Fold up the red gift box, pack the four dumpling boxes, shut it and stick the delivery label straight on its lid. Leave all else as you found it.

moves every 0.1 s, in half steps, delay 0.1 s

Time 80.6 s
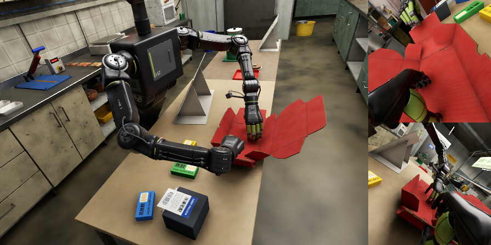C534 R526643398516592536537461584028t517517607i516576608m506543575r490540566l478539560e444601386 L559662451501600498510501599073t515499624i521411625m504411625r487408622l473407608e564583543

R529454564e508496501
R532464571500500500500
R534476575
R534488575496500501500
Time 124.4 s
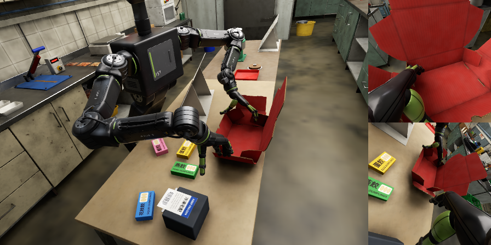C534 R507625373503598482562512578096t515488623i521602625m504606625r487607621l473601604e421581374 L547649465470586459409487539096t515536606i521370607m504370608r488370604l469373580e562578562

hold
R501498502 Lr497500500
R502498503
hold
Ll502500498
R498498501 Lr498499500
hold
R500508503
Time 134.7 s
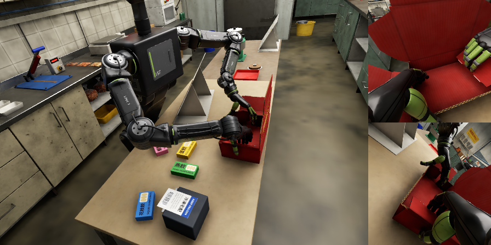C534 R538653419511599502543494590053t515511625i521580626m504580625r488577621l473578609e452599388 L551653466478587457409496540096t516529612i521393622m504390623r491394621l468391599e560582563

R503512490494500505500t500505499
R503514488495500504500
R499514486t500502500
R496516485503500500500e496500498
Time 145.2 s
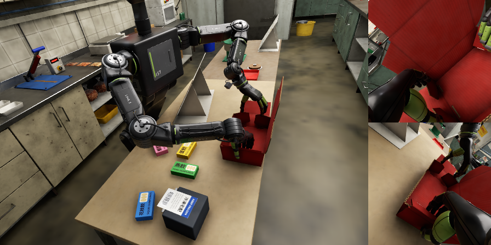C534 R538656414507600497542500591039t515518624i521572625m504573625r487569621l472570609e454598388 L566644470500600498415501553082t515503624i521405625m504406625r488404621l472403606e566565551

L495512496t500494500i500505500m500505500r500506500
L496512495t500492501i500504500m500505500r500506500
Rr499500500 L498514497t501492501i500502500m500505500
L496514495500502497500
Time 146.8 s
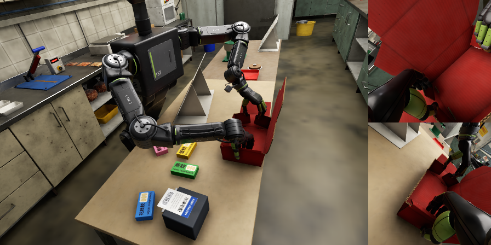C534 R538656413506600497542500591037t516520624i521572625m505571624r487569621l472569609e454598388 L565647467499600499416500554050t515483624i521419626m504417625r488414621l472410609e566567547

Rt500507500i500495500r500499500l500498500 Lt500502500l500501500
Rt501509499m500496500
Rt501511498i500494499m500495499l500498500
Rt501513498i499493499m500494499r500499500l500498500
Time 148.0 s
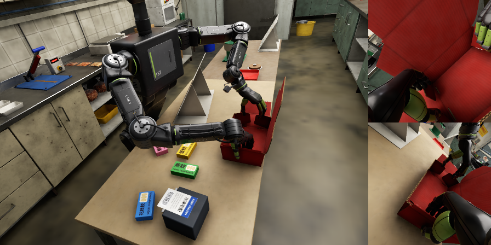C534 R538656413506600497542500591030t515522624i521567625m504568626r487566622l472563609e453598388 L565646467502600499416502554061t515491624i521415626m504415625r488414621l472413609e566567547

L497488500t500510500i500490500m500490500r500490500l500491497
Rt502523494i499488496 L498474501t500510500m500490500
L500472507500502500500
Rt502525493i500487496m501491497 L504480515l500499500
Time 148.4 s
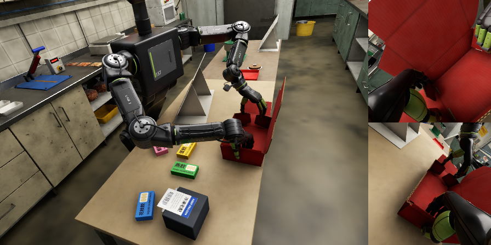C534 R538656413506600497542500591029t515523624i521566625m504567626r487564621l472562609e453598388 L565643466502600499416502554077t515499625i521407626m504407625r487407621l472406607e566566548

L503490513
Rt502526492i500486496m500490497 L500494507l500500501
Rt502527491i499485495m500490496 Ll500499500
hold
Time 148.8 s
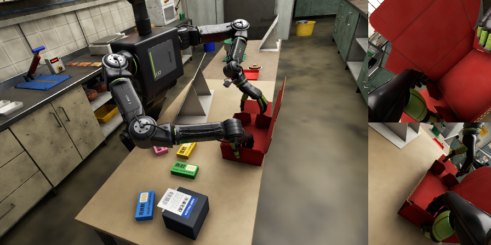C534 R538656413506600497542500591027t516524624i521566625m504567626r487564621l472562609e453598388 L566641469502600499417502555081t515502624i521405626m504405625r487405621l472405607e566565551

Rt502528490i499484495m501489495
Rt502529490r500498500 L501504502
L505512504501498502500
Rt502530489i500482494m500488495r501497500 L504516505501496502500
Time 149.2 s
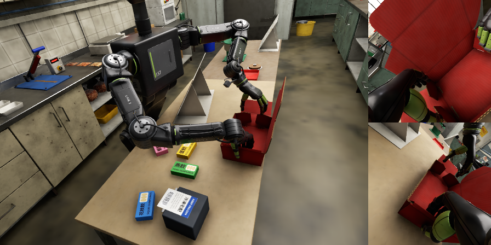C534 R538656413506600497542500591026t516525624i520566625m504566625r487564621l472562609e453598388 L566641469502600499417502555082t515502624i521405626m504405625r488405621l472404606e566565551

Rt502532488 L500514503500498500500
L498508501
Rt503533487m500488495r500496499
hold
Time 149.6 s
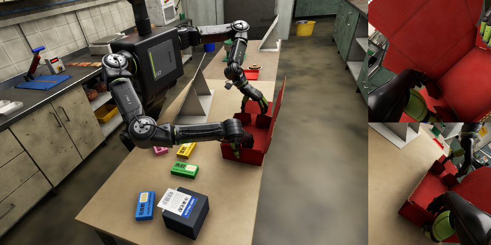C534 R538656413507600497542500591025t515525624i521565625m504566625r488564622l472562609e453598388 L567643469501600499416502554081t515502624i521405626m504405625r488405621l472404606e566566551

hold
Rt502529490i499483495m501489496 L498506501
Rt501521494i500488497m501491497r500497499 L498508501
Rt500515496i500491497m501493497r500498500 L497510502m501498501
Rt500511497i500493498m500494498r500499500
Rt500508498i500495498m500495498 L497512502t501498500
Rt499507499i500496499m500496499
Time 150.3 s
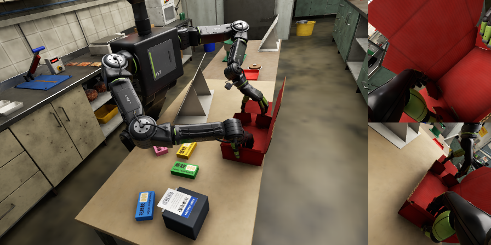C534 R538656414506600497542500591026t515524624i521565625m504565625r487563622l472562609e454598388 L567644469502600499416502554082t515503624i521405626m504406625r488405621l472404606e566566551

Rt499505499i500497499 Lm500497501
Rt499505499m500497499 Lt501497501m500496501
Rt500504499
hold
Rt500503500i500498500 L498514504t501493500i500504500m500504501r500506500l500503501
Rm500498500 Lt501495500m500505501l500507503
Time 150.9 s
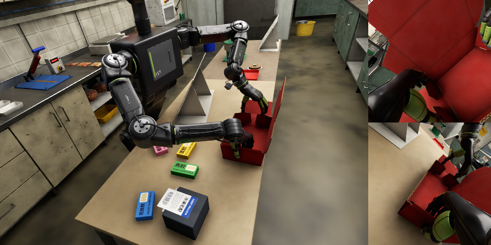C534 R538656414506600497542500591028t515523624i521566625m504565625r487563622l472562609e454598388 L567644469502600499416502554082t515502624i521405626m504406625r488405621l472404606e566566550

L498516504i500504500m500505500r500506500
L495518504t500494500i500504499m500505500r500504500
L494518505i500504500m500505501
L494518505t500497500i500499500m500501501
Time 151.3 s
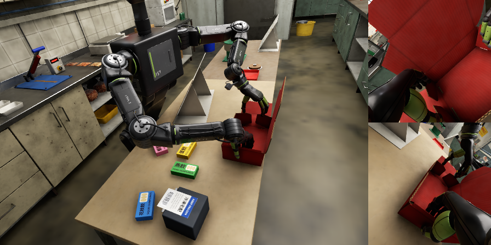C534 R538656414506600497542500591028t515523625i521566626m504566625r487563622l472562609e454598388 L567644469502600499416503554075t515500624i521410625m504408624r488411621l472410609e566567550

Rt499503499 L494520505t501483500i500506500m500506501
Lt502471499i500513500m501510501
Lt503466497i500516500m501512501
Lt502481497i500510499
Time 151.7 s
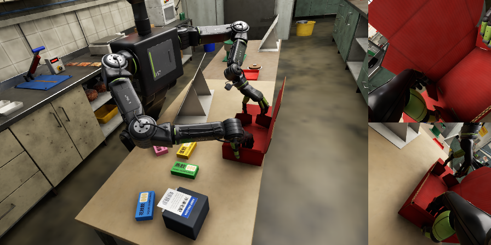C534 R537656413506600497542500591028t515523624i521566626m504566626r487563622l472562609e454598388 L567644468503600498416503554066t514493624i521414625m503409624r488413621l472410609e566567550

Rt500504499i500496499m500496499l501499500 Lt499519501i500490500m500503502
Rl500498500
Lm500494502
Rl500499500 Lm500494502
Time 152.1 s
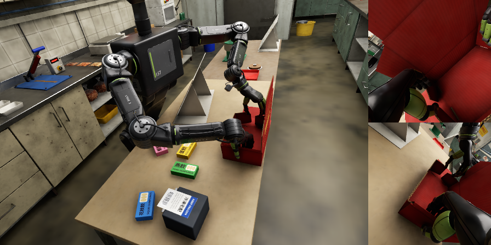C534 R538656413506600497542500591026t515524624i521565625m504564625r487563622l472561609e453598388 L567645469503600499416503554053t515485624i521417626m504417624r488413621l472411609e566568550

L500498500500500500500m500494502
L500498500m500493503
hold
Lm500494502
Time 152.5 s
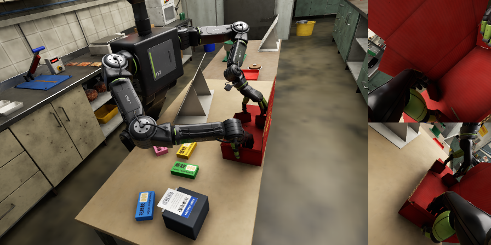C534 R538656413506600497542500591025t515524624i521564625m504564625r487563622l472560609e454598388 L567645468503600498416504554064t515493624i521413625m504415625r488413621l472411609e566567550

Lm500494501
hold
L497510502501500504500
L495518506502500506500
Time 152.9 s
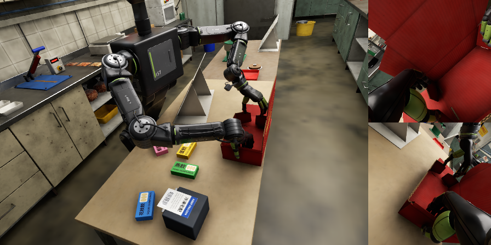C534 R537656413506600497542500591025t515524624i521564625m504564625r487562622l472560609e453598388 L567645468503600498416504554064t515493624i521413625m504414626r488413621l472411609e566567550

L495520506503500508500m501494501
hold
hold
L496510505
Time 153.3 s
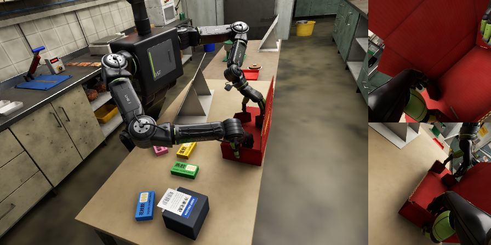C534 R537656413506600497542500591025t515524624i521564625m504564625r487562622l472560609e454598388 L567645469502600498416503554064t515493624i521413625m504414624r488413621l472411609e566568550

L495502506m500493502
L490492507
L483484511
L477476513501500502500
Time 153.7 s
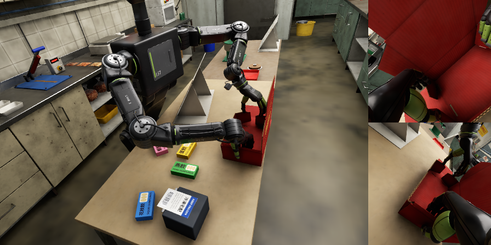C534 R538656413506600497542500591025t515524624i521564625m504564625r487562622l472560609e454598388 L566644470501600499416501554067t515493624i521413625m504408626r488413621l472411609e565567551

L471472512m500503500
L480480507m500505499
L492490503m500505499
Lm500503499
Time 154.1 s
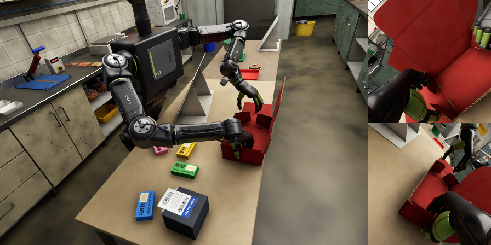C534 R538656413506600497542500591025t515523624i521564625m504564625r487562622l472560609e453598388 L562640472500600499416501554066t515493624i521413625m504411626r488413621l472411609e565566553

hold
hold
Lt500505500i500493499m500498500r500499500
Lt499519498i500479494m500486497r500492499l500497499
Lt499532492i500466487m500472492r500478495l499489495
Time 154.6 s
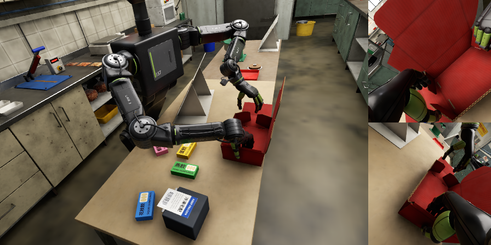C534 R538656413506600497542500591025t515523624i521564625m504564625r487562622l472560609e453598388 L562640472500600500416500554066t515494624i521412625m504413625r488413621l472411609e565565553

Lt501533486i500467485m500463486r500467489l498474484
Lt500526484i500479488m500473488r500469487l498472480
Lt500514488i500489492r500480490l498475479
Lt500506494m500493495r500488492
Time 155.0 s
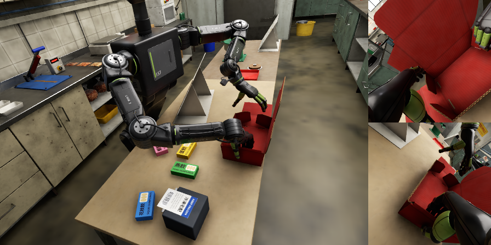C534 R538656413506600497542500591025t515523624i521564625m504564625r487562622l472560609e453598388 L562640472500600500416500554096t515531613i521375611m504376613r487381612l471390598e565565553

hold
Lt501496504i500505505m500506505r500506505l501506506
L499500498501494502500t500488509i500512510m500512510r500511510l501505506
L499500496502488503500t500488509m500512509r500512509l501505505
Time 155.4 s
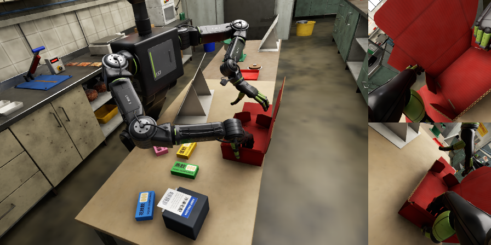C534 R538656413506600497542500591025t515523624i521564625m504564625r487562622l472560609e453598388 L562640472500600500416500554096t515536607i521371608m504371610r487371606l471380589e565565553

L500500493502486503500t500489507i500506505m500506504r500505504l500504503e505494476
L498498491501486504500i500505504m500504503r500504503
L500498493502486506500t500498502i500504502m500502501
L498500494504486505500t500507496i500504502m500502502
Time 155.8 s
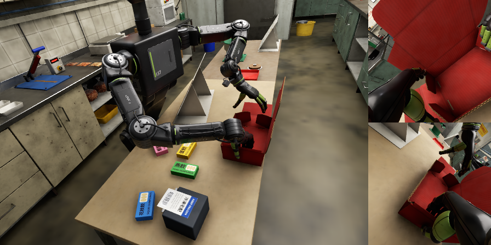C534 R538656413506600497542500591025t515523624i521564625m504564625r487562622l472560609e453598388 L562640471498600501412497547096t515523617i521381616m504382618r488382615l472387596e566565549

L500500493502486503500t500502499
L501500494502484503500t500498500r500501500
L499500496504486505500t500489505i500505502m500504501
L499498496502486503500t499500500i501500500m500500499
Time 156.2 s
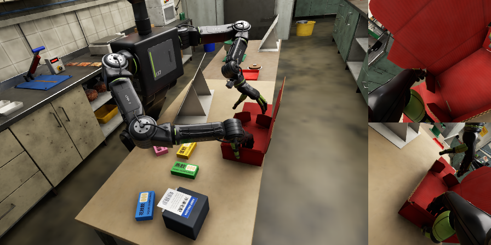C534 R538656413506600497542500591025t515523624i521564625m504564625r487562622l472560609e453598388 L562641469493600502407493535096t515524617i521386619m504384621r488384617l473390599e566566545

L499498496t500499501i500499500m500500499
Lt500502499i500497499l499496497
hold
Lt500501499l499497498
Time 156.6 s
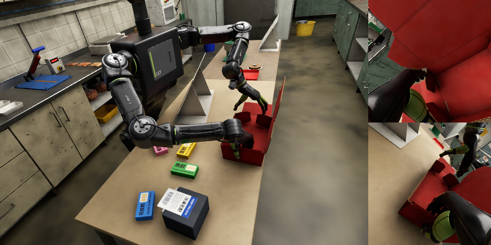C534 R538656413506600497542500591025t515523624i521564625m504564625r487562622l472560609e453598388 L562641468491600503405491529096t515521618i521386619m504385620r488385617l473390598e566566543

hold
L496506501
L493514500499500498500
L494516502498500497500
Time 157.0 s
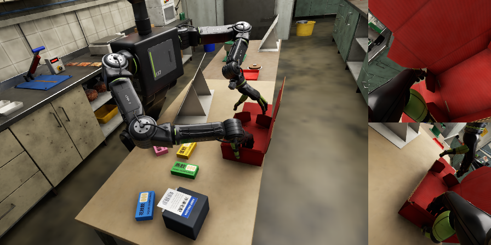C534 R538656413506600497542500591025t515523624i521564625m504564625r487562622l472560609e453598388 L562641468491600503405491529096t515521618i521385619m504385620r488385617l472387596e566566542

L496512501
L496510501500500497500
L494512502500500497500
L492514503m500500501
